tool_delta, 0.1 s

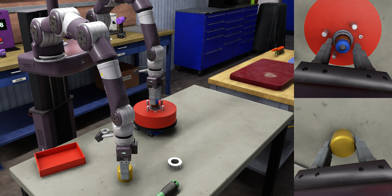R -83 634 813, 0 100 1, -3 -1 100, 57. L 35 523 1191, 0 100 0, 39 0 92, 52. Base. Camera 668, 0 40 92, 100 1 0

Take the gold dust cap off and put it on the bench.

R500500502500500500514 L500499500500500500464 B500500500
